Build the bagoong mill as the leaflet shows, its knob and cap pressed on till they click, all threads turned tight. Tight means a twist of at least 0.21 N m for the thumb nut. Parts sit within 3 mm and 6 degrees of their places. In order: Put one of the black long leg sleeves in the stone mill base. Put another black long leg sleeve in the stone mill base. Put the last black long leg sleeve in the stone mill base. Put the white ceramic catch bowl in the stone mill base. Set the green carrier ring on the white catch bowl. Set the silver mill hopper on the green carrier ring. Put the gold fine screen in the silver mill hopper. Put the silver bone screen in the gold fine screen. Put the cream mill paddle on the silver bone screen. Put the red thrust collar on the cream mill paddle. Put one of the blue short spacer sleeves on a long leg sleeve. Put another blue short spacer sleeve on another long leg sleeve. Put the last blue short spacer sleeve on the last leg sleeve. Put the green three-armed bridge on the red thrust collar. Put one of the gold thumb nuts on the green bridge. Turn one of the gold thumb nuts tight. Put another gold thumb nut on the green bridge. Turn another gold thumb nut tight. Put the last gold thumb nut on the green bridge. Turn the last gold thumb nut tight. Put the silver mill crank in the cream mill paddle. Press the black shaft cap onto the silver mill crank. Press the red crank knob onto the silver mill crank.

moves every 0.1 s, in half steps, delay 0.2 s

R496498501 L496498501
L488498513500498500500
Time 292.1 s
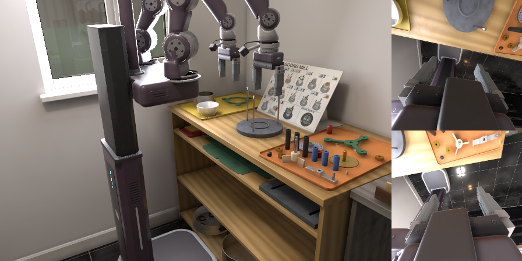C522 R556574514499600500548500412094e513463525 L532578596499600500549501413094e485470605

L476496532500494500500
L461496555500490500500
L446496575500486500500
L438494585500482500500
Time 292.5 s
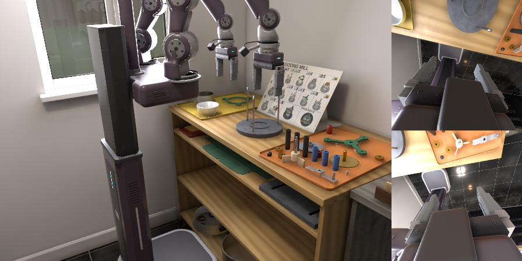C522 R556574513499600500548501412094e513463525 L526578605499600500554500416094e482468609

L435492589502482500500
R498498500 L435494589502482500500
L435494589502482500500
L434494592502482502500
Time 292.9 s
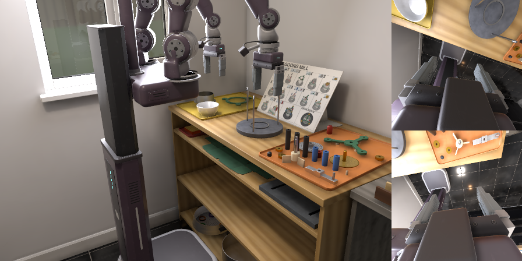C522 R556574514499600500548501412094e513463525 L514577622500600499564499423094e473463618

L434494592502482502500
L434494592502482502500
L434494592502484502500
L434494592502482502500
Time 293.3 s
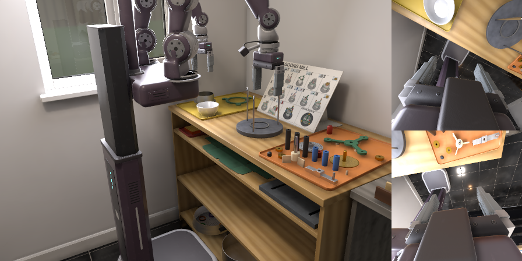C522 R556574514499600500548501412094e513463525 L500576641501600499574499433094e464461626

L434494592502482502500
L434494592502482502500
L436494591502482502500
L442496582503484503500
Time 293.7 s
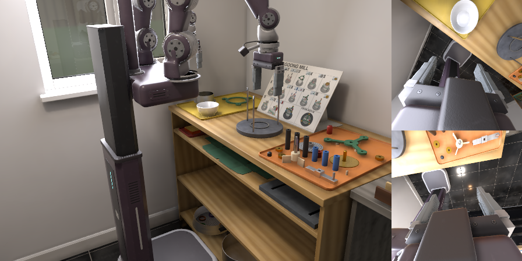C522 R556574514499600500548501412094e513463525 L484574664501600499583498445094e458461633

L449496570503488503500
L462496551502490502500
L474496532
L487496517502496502500
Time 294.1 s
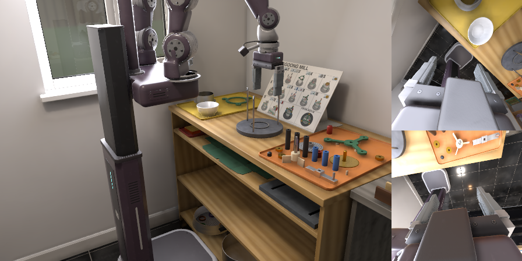C522 R556574514499600500548501412094e513463525 L476574676501600499588499452094e454462640

L495498507
hold
hold
hold
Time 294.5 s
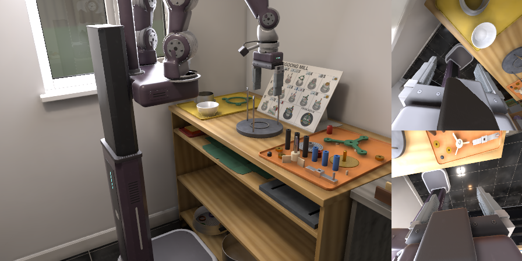C522 R556574514499600500548501412094e513463525 L474574679500600500588500453094e454462641

L498500498 B500500497
B499501490
B498502481
B497503472
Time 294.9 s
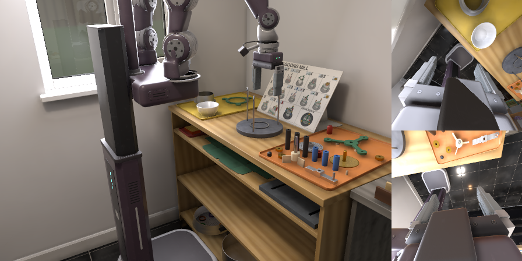C522 R554574512499600500546500411094e513463524 L476574678500600500587500451094e455462641

B496504463
B496505454
B495506447
B494506440
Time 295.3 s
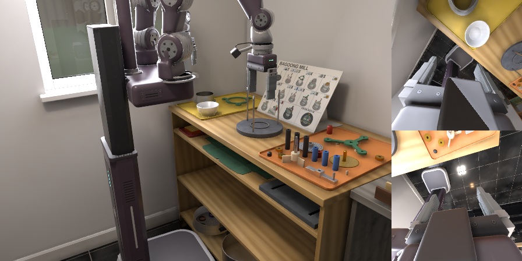C522 R546574502499600500537501407094e505463518 L486574675500600500582500443094e461462641

B494507434
B494508429
B493508426
B493508423
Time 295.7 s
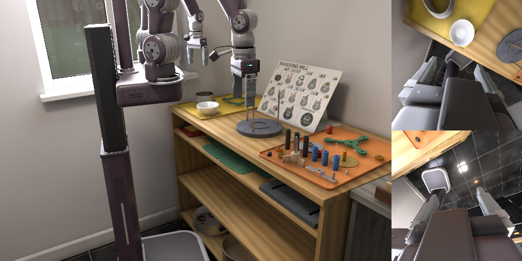C522 R528574485499600500517501401094e491463509 L503574667500600500569500427094e472462638

B493509421
B493509421
B493508422
B493508424
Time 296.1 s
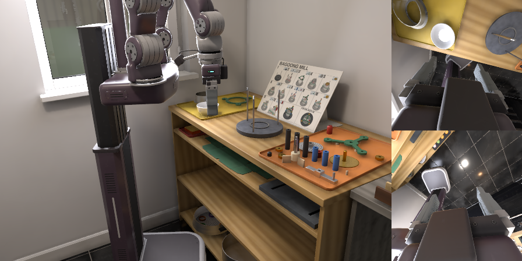C522 R501574471500600501493501400094e471463503 L521574654500600500549500413094e484462633

B493508427
B493507433
B494506437
B495506443
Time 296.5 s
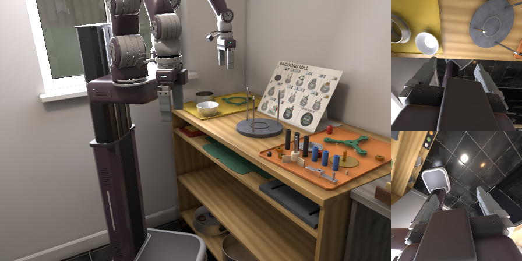C522 R474574464500600501471501404094e452463502 L535574637500600500528500404094e494462625

B495506451
B496505459
B497503468
B498502476
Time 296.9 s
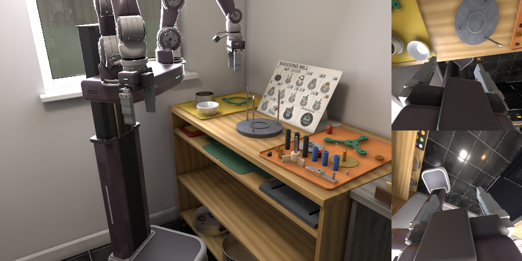C522 R453574462500600501455501411094e439463503 L542574623500600500512500401094e500462619

B499501486
hold
hold
hold
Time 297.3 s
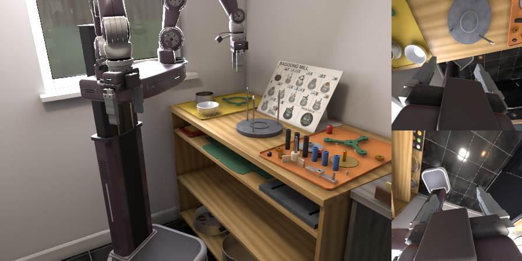C522 R449574462500600501452501412094e435463504 L544574620500600500508500400094e501462616

hold
hold
L509506484498486498460
L521512465493472497460
L534520446491460496461
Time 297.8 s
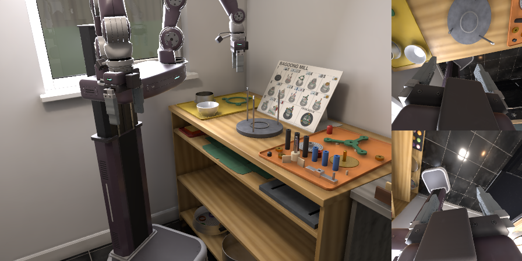C522 R449574462500600501452500412094e436463504 L544574620500600500510500401089e502462616

L545526431487448497500
L549528424485440497500
L549528422483440497500
L549528420481440498500
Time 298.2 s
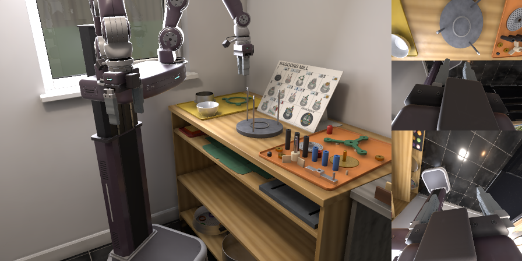C522 R449574462500600501452500412094e436463504 L552579607503600493543492410035e511467611

L551528422482440500500
L549526424480440502500
L549526424480440502500
L547526425480442502500
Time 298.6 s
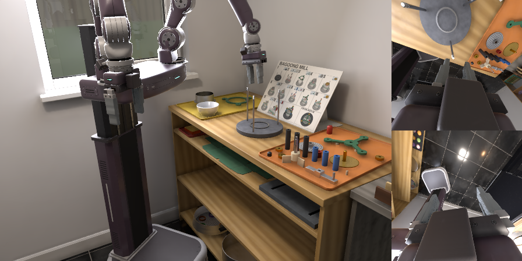C522 R449574462500600501452500412094e436463504 L564586589508598484578484440035e520474604

L547526425478444505500
L546526427479446507500
L543530432479446507500
L540538438477446507500
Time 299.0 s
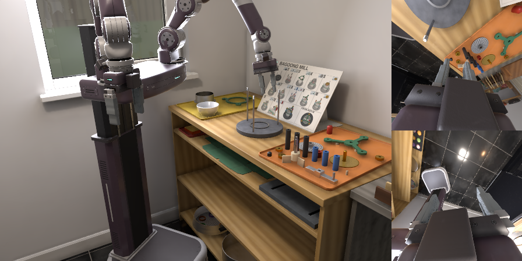C522 R449574462500600501452500412094e436463504 L574592572513596475597482482035e528483597

L537550445477448509500
L529566455477452509500
L522576467479454508500
L513572483483464508500
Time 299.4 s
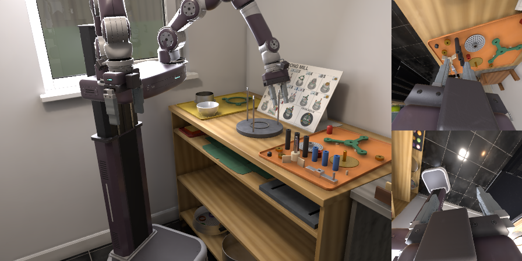C522 R449574462500600501452501412094e435463504 L583603559518593467597490523035e535495591

L505562493487474507500
L500544500491484504500
L498526502494490501500
L498510502
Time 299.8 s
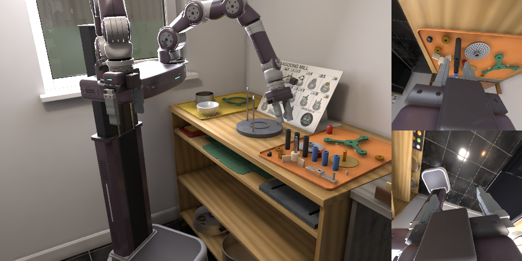C522 R449574462500600501452501412094e435463504 L585618555520590462588500547035e539508590

hold
hold
hold
hold
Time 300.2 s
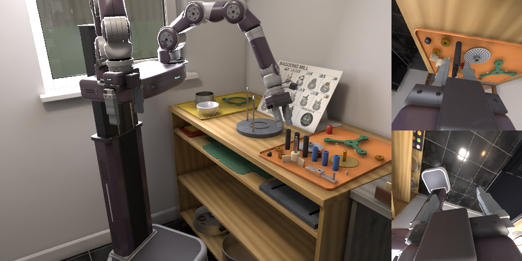C522 R449574462500600501452501412094e435463504 L585620555521589461587501549035e539510590

hold
hold
hold
L497496503
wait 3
L503514493
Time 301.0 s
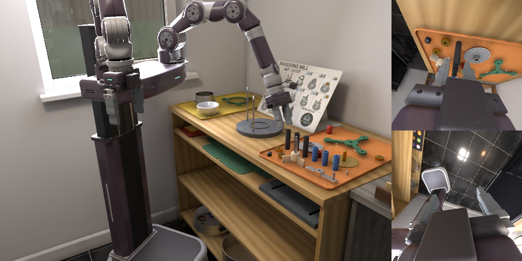C522 R449574462500600501452501412094e435463504 L585620555522589461587501549035e539509590

L507528486
L511534483498500498500
L511534483
L507526486
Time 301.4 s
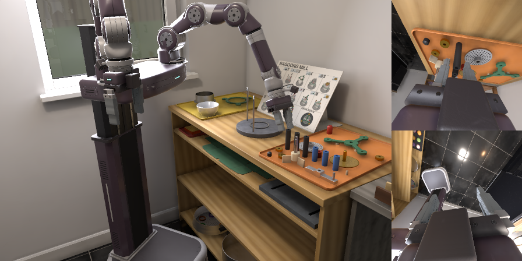C522 R449574462500600501452501412094e436463504 L587625553522589460587501549035e540515588

L505514493
hold
hold
hold
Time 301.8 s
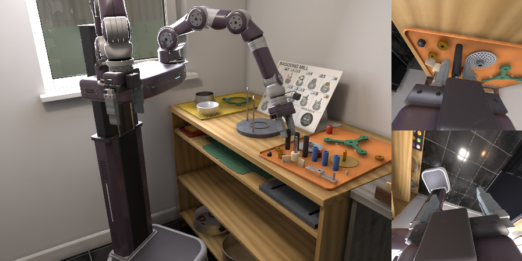C522 R449574462500600501452501412094e435463504 L588630550522589460587501549035e541520587

hold
L498500500500500500465
hold
hold
L498498502
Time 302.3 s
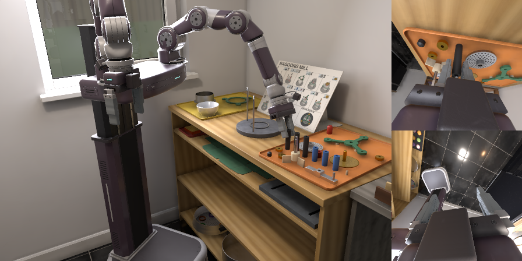C522 R449574462500600501452501412094e435463504 L588630550522589460587501549020e541520587

hold
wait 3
L498474500
L497448505
L492426518
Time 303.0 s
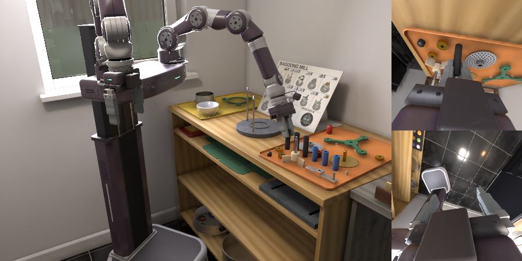C522 R449574462500600501452500412094e435463504 L588626550522589460587501549019e541518587

L485416536500500500500
L476426562
L469442586498498500500
L465450595
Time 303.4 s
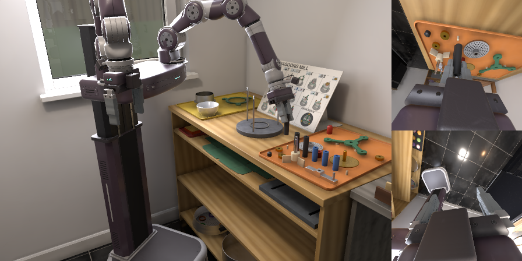C522 R449574462500600501452501412094e435463504 L585610560523589460587500550019e537502593

L465452597
L463454598500500500500
L463454598498498500500
L465452595
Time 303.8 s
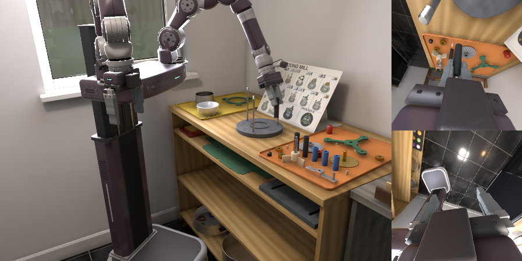C522 R449574462500600501452501412094e436463504 L578599582524588459586500551019e531490607

L465452595
L465454595500498500500
L463454598
L463452596
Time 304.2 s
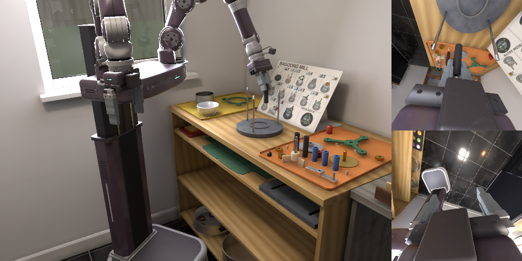C522 R449574462500600501452501412094e436463504 L571590600525587458585500552019e522480620

L465452595500500500500
L465452595498498500500
L467456593
L472474580
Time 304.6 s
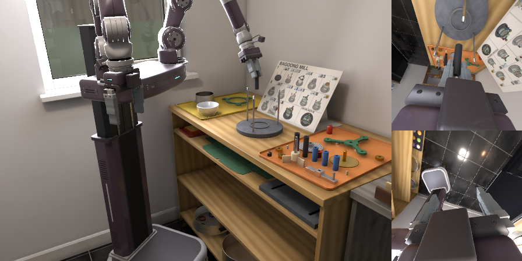C522 R449574462500600501452501412094e436463504 L564579621526587457585500553019e513473631

L478496562
L487512535500498500500
L494518511
L498514500
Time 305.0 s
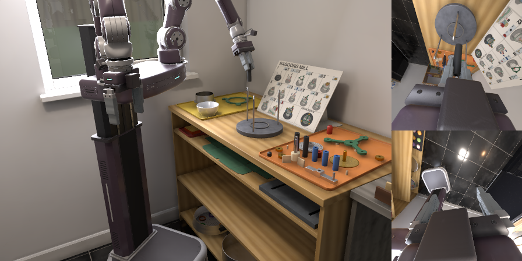C522 R449574462500600501452501412094e436463504 L560577634526586457584501554019e509472637

hold
hold
hold
hold
L498498500
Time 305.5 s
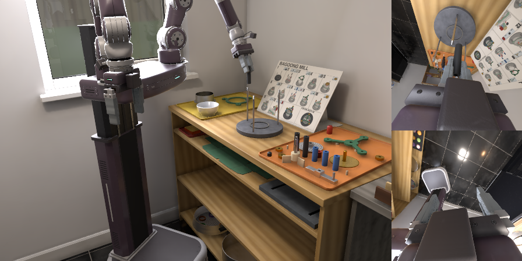C522 R449574462500600501452500412094e436463504 L560579634527587457584501554019e510473638

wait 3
L492502483
L487508468500502500500
L488512472
L490514482
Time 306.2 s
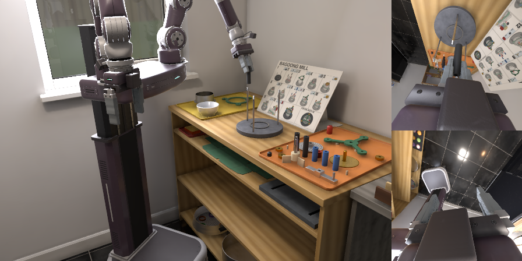C522 R449574462500600501452500412094e436463504 L558580631526587457585501553019e510473636

L494512493
L498512498
L500508502
hold
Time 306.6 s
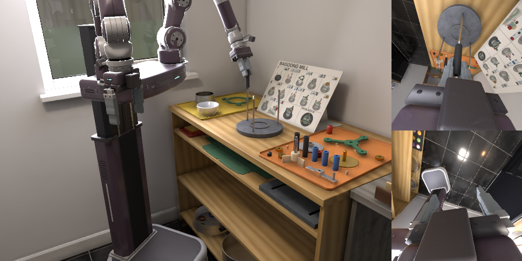C522 R449574462500600501452500412094e436463504 L557583628526587457585501553019e511475636

L498498500
hold
hold
hold
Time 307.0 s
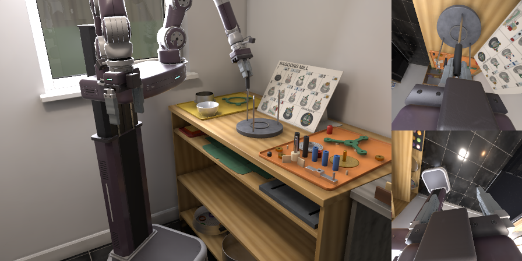C522 R449574462500600501452500412094e436463504 L557584628526587457585501553019e512475636

L497508503
L497516503
L497518503
L497514503
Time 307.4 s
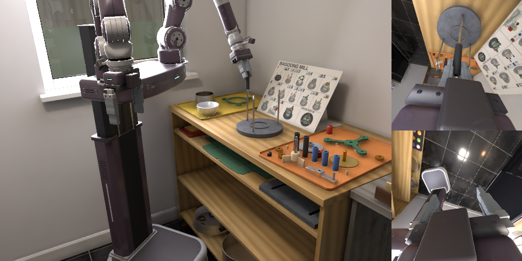C522 R449574462500600501452500412094e436463504 L557586628526586457585501553019e513476637

L497508503
hold
hold
hold
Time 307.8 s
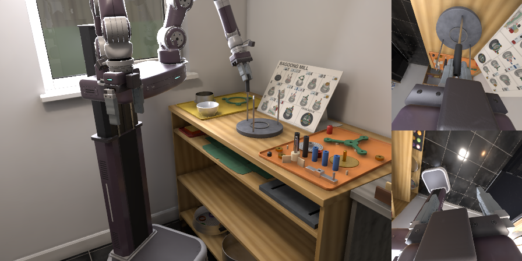C522 R449574462500600501452500412094e436463504 L557588628527586457585501553019e514478638

L500506498507500503500
L501516496509500506500
L501534496507500505500
L500552500
L498564500
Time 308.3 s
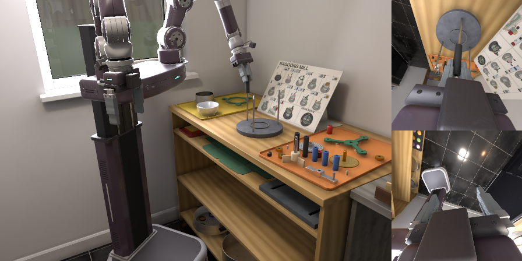C522 R449574462500600501452500412094e436463504 L558591628524589461585501553019e516479637

L498568500
L498570500
L496568501
L498564498e526558515
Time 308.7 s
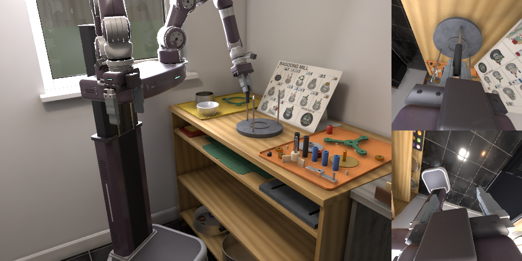C522 R449574462500600501452500412094e436463504 L558606628523589461585501553019e523491640

L498562498e528554515
Re500498500 L498550500e516546509
L498536500
L496524499
